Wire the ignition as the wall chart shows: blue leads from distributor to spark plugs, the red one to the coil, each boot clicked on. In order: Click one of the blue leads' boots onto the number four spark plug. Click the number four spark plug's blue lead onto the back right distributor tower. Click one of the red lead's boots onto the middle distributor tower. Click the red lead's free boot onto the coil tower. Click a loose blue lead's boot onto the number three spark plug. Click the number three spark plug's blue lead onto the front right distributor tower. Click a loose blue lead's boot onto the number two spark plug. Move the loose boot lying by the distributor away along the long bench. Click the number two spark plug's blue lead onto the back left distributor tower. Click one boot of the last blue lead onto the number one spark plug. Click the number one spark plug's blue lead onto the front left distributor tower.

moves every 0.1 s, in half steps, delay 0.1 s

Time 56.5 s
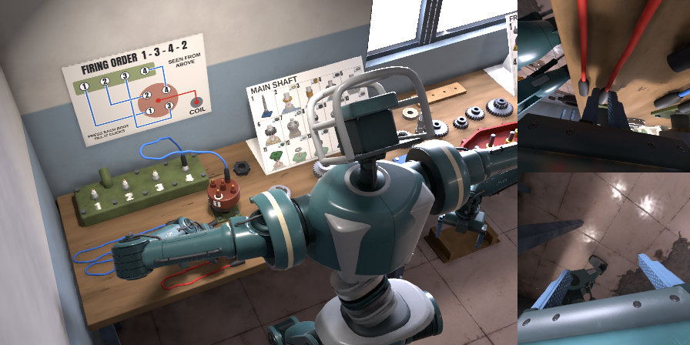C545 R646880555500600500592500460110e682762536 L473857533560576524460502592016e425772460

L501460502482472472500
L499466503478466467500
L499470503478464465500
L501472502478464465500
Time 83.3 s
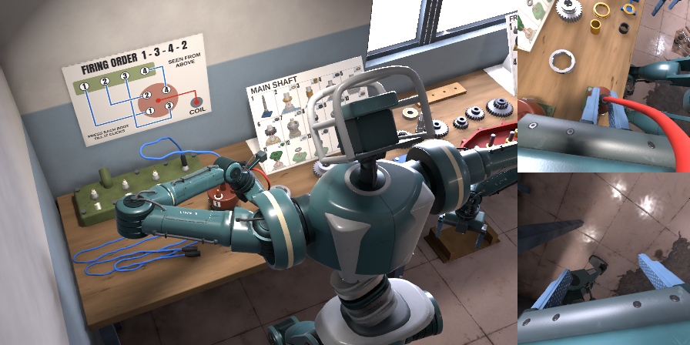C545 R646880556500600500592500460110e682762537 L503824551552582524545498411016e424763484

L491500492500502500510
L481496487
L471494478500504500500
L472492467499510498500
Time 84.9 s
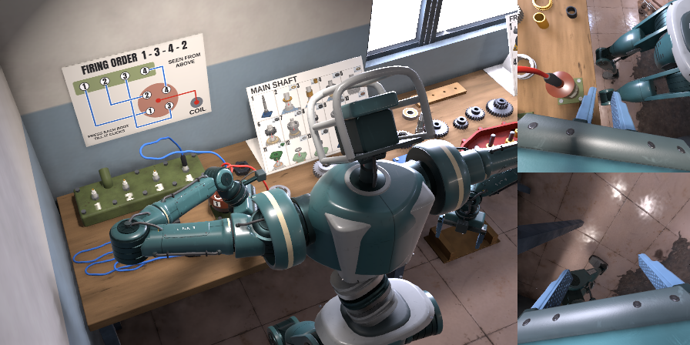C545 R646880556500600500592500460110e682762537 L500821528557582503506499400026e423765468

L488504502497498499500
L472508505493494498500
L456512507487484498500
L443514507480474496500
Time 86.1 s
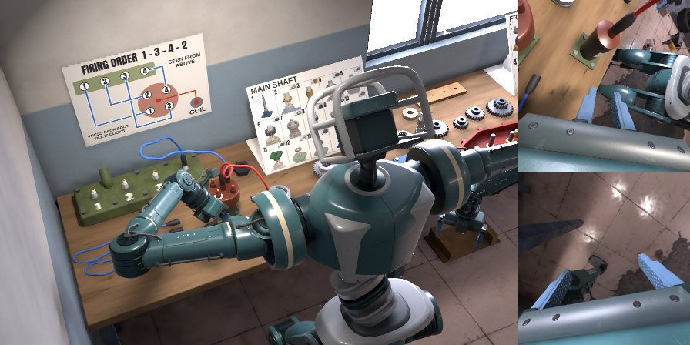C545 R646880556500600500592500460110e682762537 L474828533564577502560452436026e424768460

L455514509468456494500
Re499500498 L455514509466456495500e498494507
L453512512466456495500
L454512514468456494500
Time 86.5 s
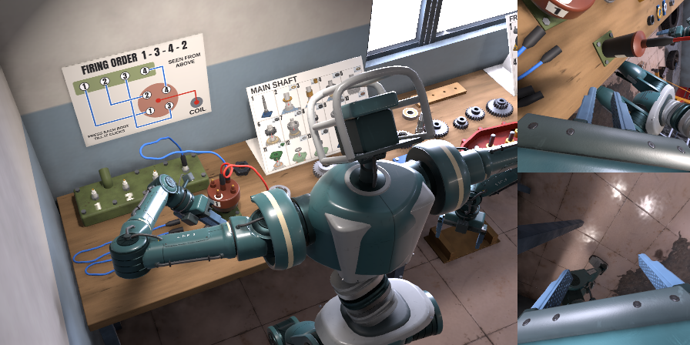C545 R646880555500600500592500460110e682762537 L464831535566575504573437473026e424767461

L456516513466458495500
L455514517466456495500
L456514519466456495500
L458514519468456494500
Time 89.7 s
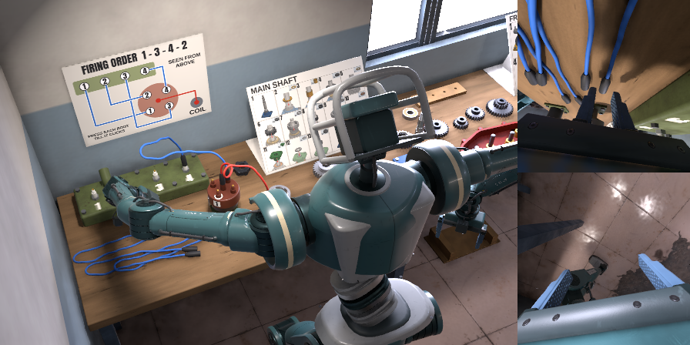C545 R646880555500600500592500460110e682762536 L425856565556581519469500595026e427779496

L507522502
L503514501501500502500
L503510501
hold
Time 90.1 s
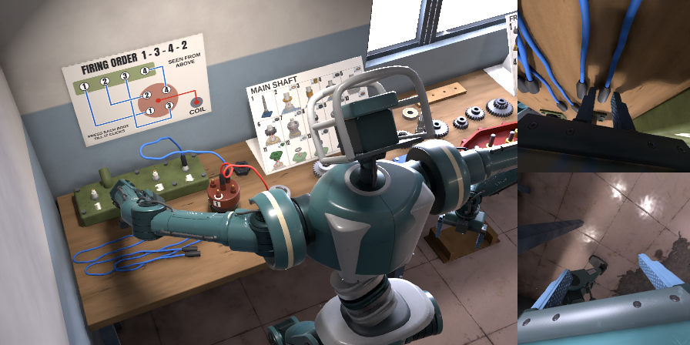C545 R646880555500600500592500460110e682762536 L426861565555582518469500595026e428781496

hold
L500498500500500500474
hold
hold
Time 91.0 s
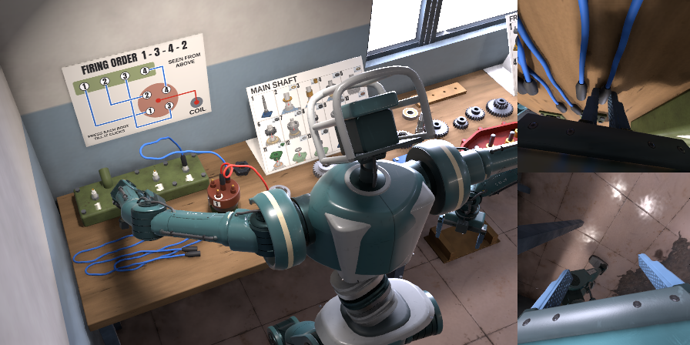C545 R646880556500600500592500460110e682762536 L427860565555582518469500595016e428781496

L499460503509512508500
L497450503517520513500
L497450503523528518500
L495454504526534521500e490470472
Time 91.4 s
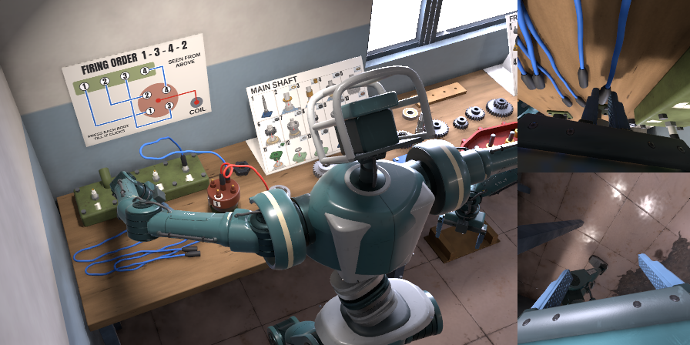C545 R646880555500600500592500460110e682762536 L426850566550584520483486598016e425775490

L494458506529538524500e492472471
L494460506529538524500
L494460506529538524500
L492462509529538524500
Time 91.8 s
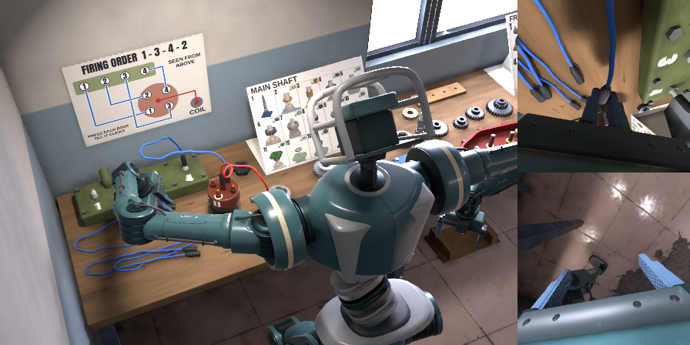C545 R646880555500600500592500460110e682762536 L425842567541587527515464592016e424770484

L489464512529538524500
L485466518529538524500
L480470522529538524500
L477476525530538526500
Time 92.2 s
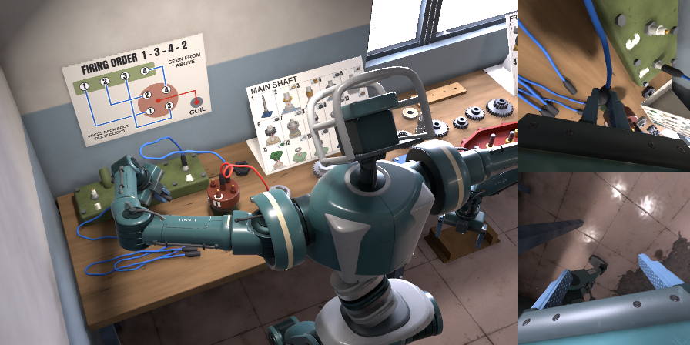C545 R646880555500600500592500460110e682762536 L422834570534587536547451573016e423769480

L476484527530538526500
L474488528530536526500
L474492530530538526500
L472494531529538524500e501504515
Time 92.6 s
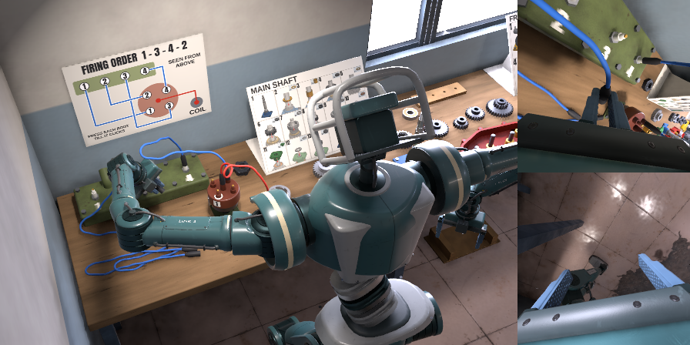C545 R646880556500600500592500460110e682762536 L416831577529583547573449544016e423770480

L473498532529538524500
L473498532530538526500
L475500532530538526500
L478500535530538526500
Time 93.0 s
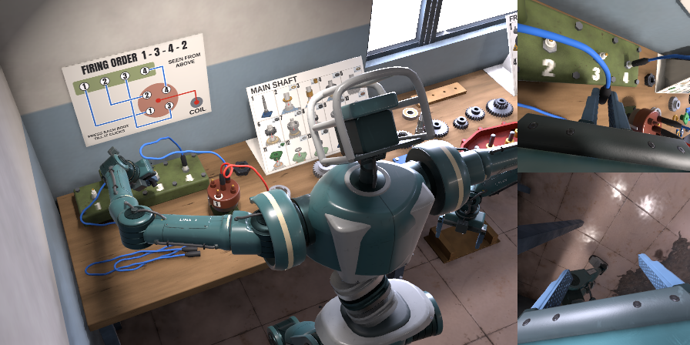C545 R646880555500600500592500460110e682762536 L411831584530576557590457510016e424773485

L481500536530538526500
L485500537530538526500
L490500539530538526500
L496500539530538526500
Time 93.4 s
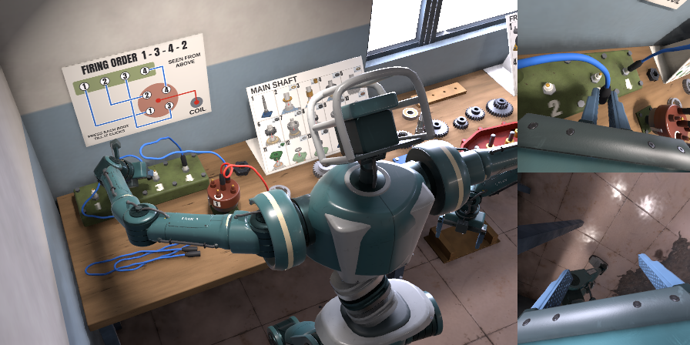C545 R646880555500600500592500460110e682762536 L407830592534568565594476476016e426779492

L504500537527536524500
L509500533524534521500
L508500525518524515500
L505502515512514511500
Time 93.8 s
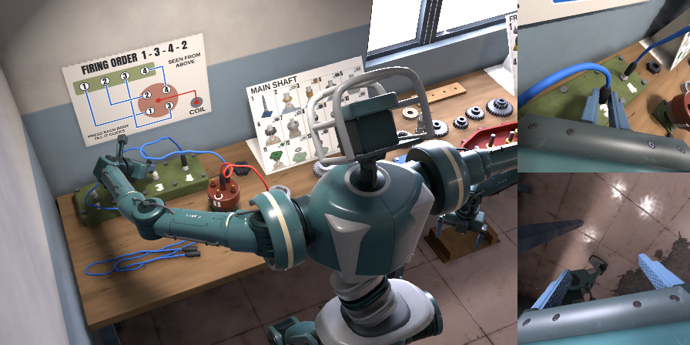C545 R646880556500600500592500460110e682762536 L409830599540561568588497452016e429783501

L502500506
hold
L500498500500500500500
hold
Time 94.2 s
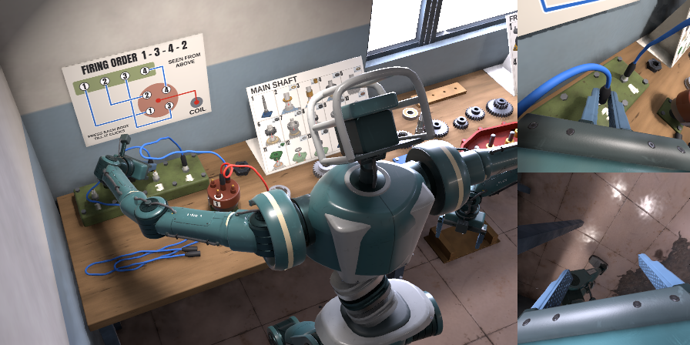C545 R646880555500600500592500460110e682762536 L409830600540560569586500450016e430784501

hold
L501502504
L503504508
L505508513
L505512515
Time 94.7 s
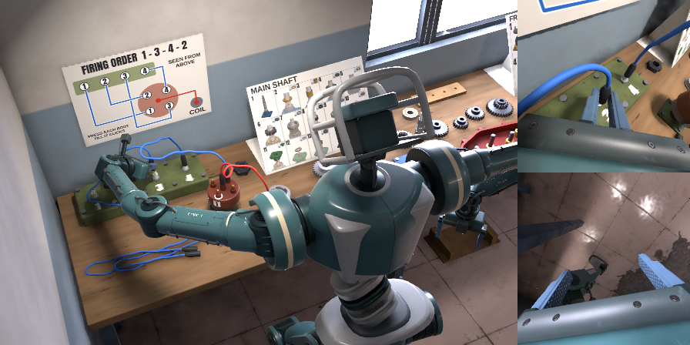C545 R646880555500600500592500460110e682762536 L409831601540560569586500450016e431784503

L504516511500502500500
L502518506
L501518502
L500516500
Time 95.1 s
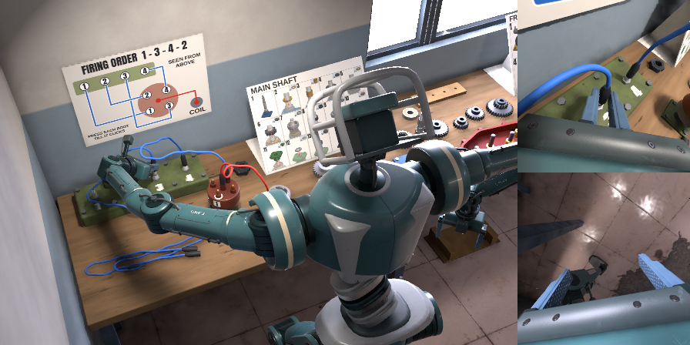C545 R646880556500600500592500460110e682762536 L410835603541560569586500449016e433786507

L500512500
L500506500
L500504500499500503500
hold
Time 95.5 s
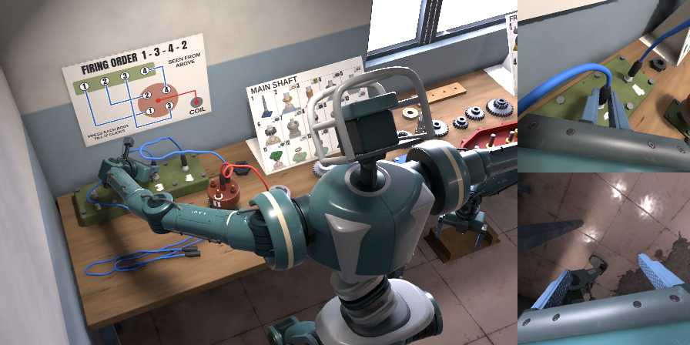C545 R646880555500600500592500460110e682762536 L410836603540560569586501449016e433787507

hold
L499512498
L501522497
L503528497
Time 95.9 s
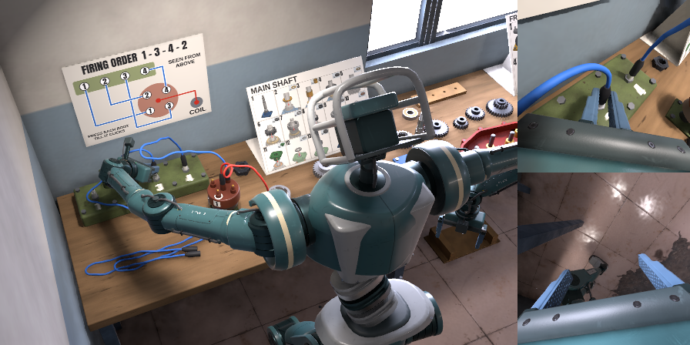C545 R646880555500600500592500460110e682762536 L410837603540560570586501450016e434788508

L503530497
L503530497
L503528497
hold
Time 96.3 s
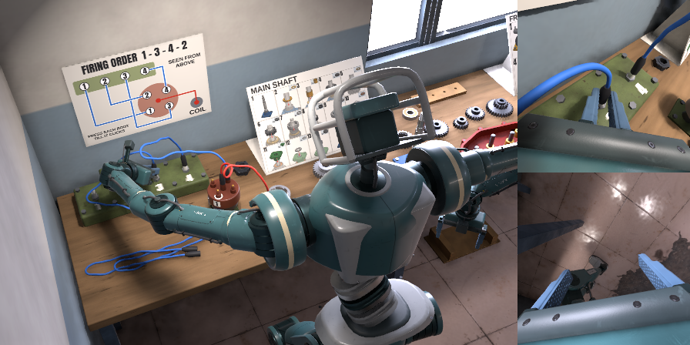C545 R646880555500600500592500460110e682762536 L410839603540559571586502450016e435789509

L503522497
L501512497
L501502497e496490501
L501496497e496486499
L503492497e492488496
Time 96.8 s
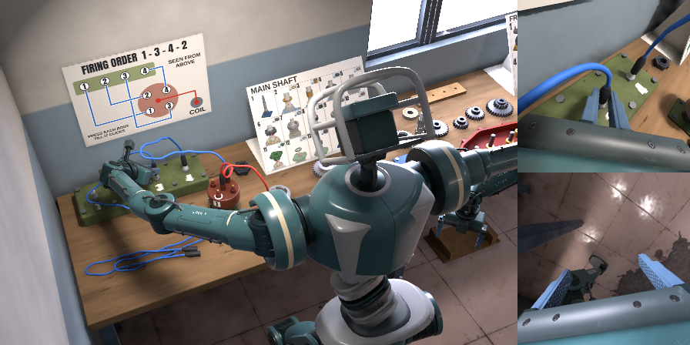C545 R646880556500600500592500460110e682762536 L410839603540560569586501449016e434787508

hold
hold
hold
L501494497
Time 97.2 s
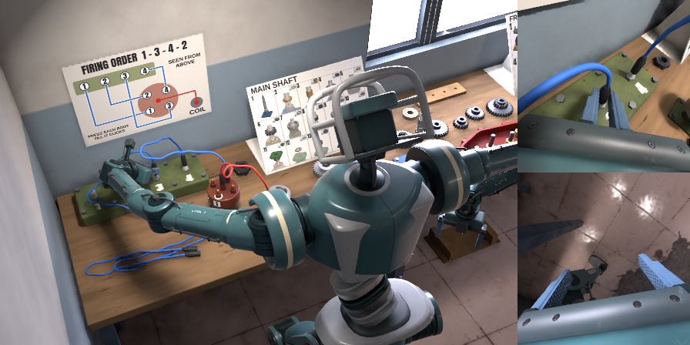C545 R646880556500600500592500460110e682762536 L410839603539561569586501450016e434787508

L501498497499500498515
L499496492499500498505
L492494484499500498504
L485490461
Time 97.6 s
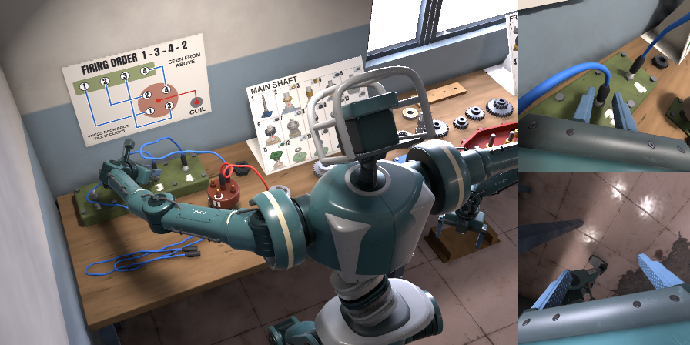C545 R646880555500600500592500460110e682762536 L409838601540560569586500450021e433787506

L478486436
L479488420496496499500
L487494418488490496500
L495500430476482491500
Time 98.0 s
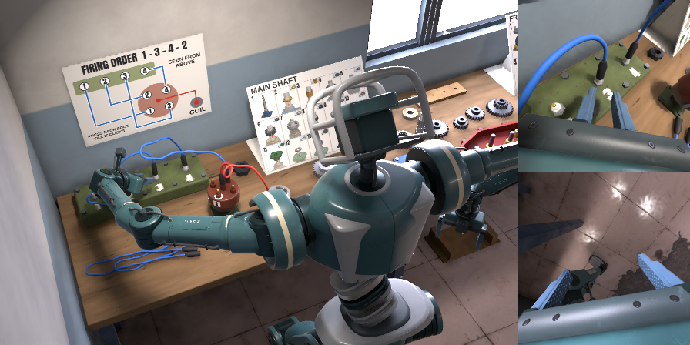C545 R646880555500600500592500460110e682762536 L405836586538563568588497453026e426783489

L498502444466474486500
L499502454461470486500
L498502458457468485500e494466489
L498502458457466485500
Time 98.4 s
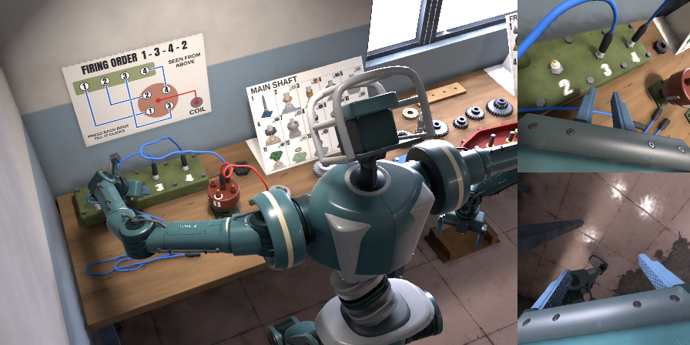C545 R646880555500600500592500460110e682762537 L405836575532577555595478476026e424777481

L498502458457466485500
L500504458456466483500
L502502461456468483500
L506504462457468485500
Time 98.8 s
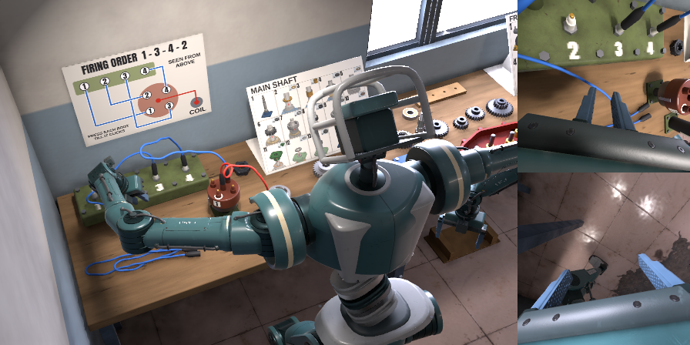C545 R646880555500600500592500460110e682762537 L405837566530589535593464510026e424773482

L511506463457466485500
L518508466457466485500
L524510473457466485500
L529514480457466485500e506494536
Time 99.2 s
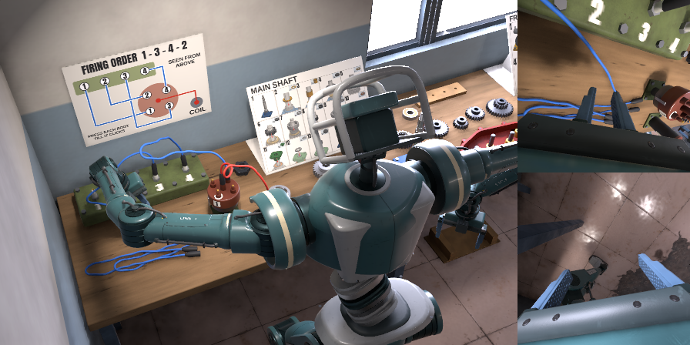C545 R646880555500600500592500460110e682762537 L407838559533593516584463540026e424772485

L534514488457468485500
L535512497459468484500
L538514500459466484500
L537516504457466485500
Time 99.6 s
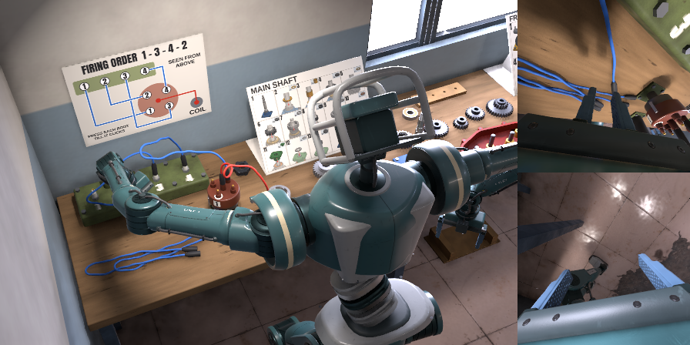C545 R646880556500600500592500460110e682762536 L416842557544590493564474573026e427773497

L539514508457468485500
L539514510459470486500
L537514511465472489500
L530512509474480492500
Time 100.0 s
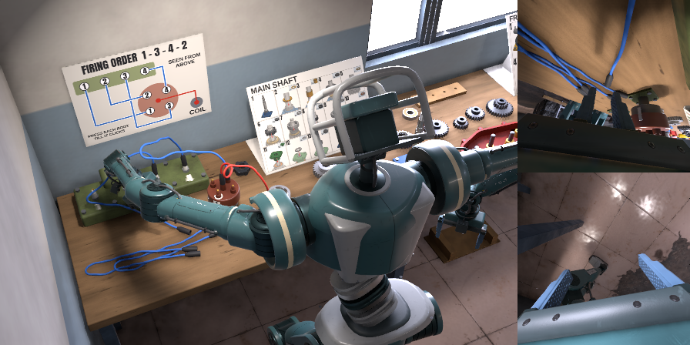C545 R646880556500600500592500460110e682762536 L424845559556580478543494590026e434779511

L523508507485488494500
L511504502493494498500
hold
L500500500
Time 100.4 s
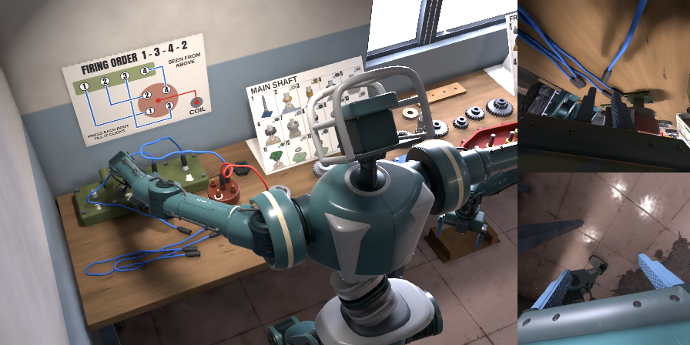C545 R646880556500600500592500460110e682762536 L427846559559577476538500593026e436781514

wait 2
L504506499
L509512497502502499500
L519524494503504501500
L525534492501506504500
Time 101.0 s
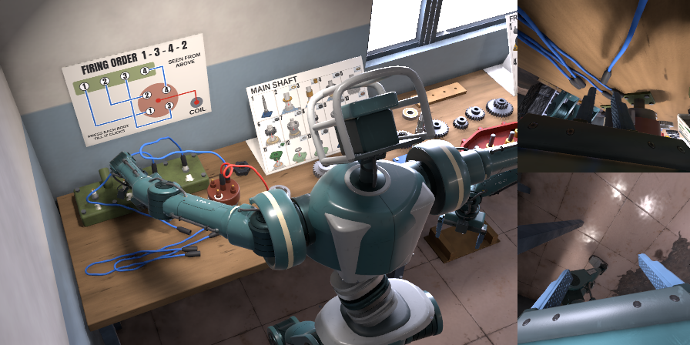C545 R646880556500600500592500460110e682762536 L428848559559577476539499592026e434782512

L528540490501506504500e492500482
L528542490501504504500
L523536492503504503500
L515530495
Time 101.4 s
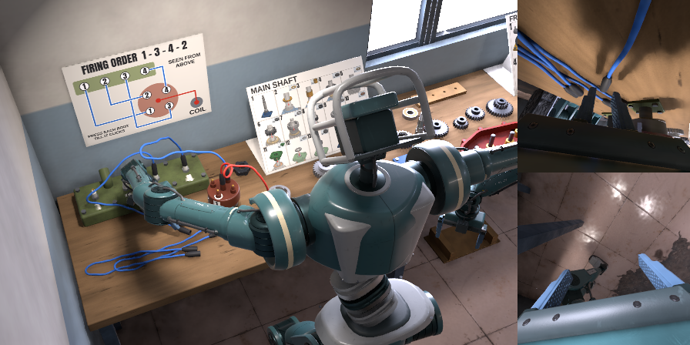C545 R646880555500600500592500460110e682762536 L435856557555579474542500591026e433783508

L508522497
L506518498
L502512499
hold
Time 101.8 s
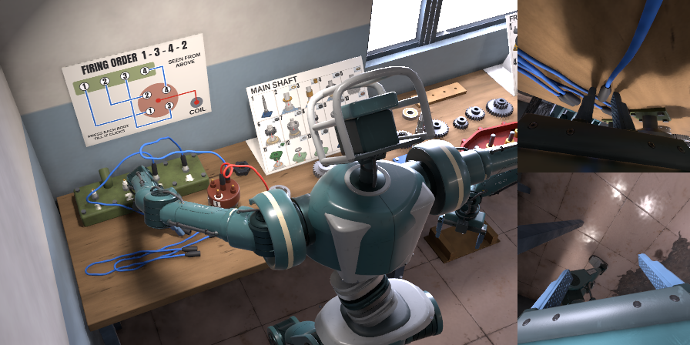C545 R646880556500600500592500460110e682762536 L436861556555580475543499590026e433785508

L500504500
L500504500500500500474
hold
hold
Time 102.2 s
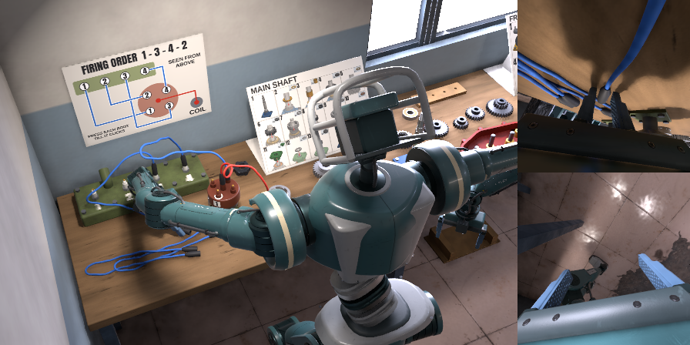C545 R646880555500600500592500460110e682762536 L436861557555580475543499590017e433785509

hold
hold
hold
L499492490501502502500
L501480483504506505500
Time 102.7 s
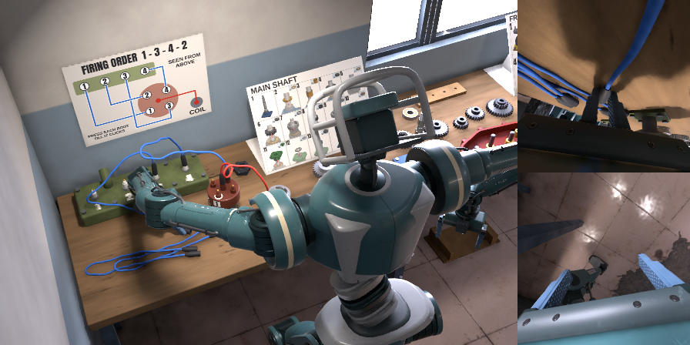C545 R646880556500600500592500460110e682762536 L436861557555580475543499590016e433784507

L505464477515512507500
L511456471526520508500
L519458468534528512500
L527464468539532514500e476458405
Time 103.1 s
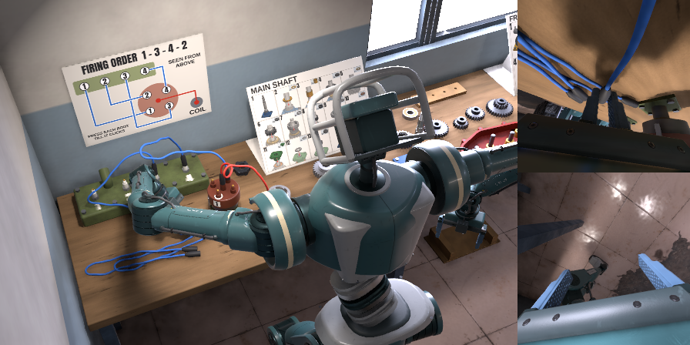C545 R646880556500600500592500460110e682762536 L438854551547586481553489584016e425775491

L532468470541534514500
L535470473541534514500
L538470481539532516500
L542468486541534516500
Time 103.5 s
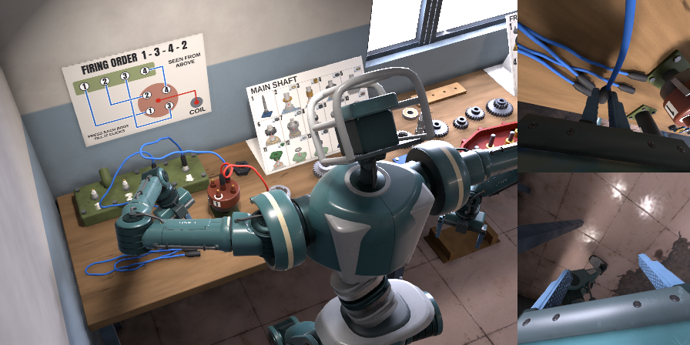C545 R646880555500600500592500460110e682762536 L444847544534594499574474562016e423770472

L540466495541534516500
L539464504541534516500
L537464515539534516500
L535466522539532516500
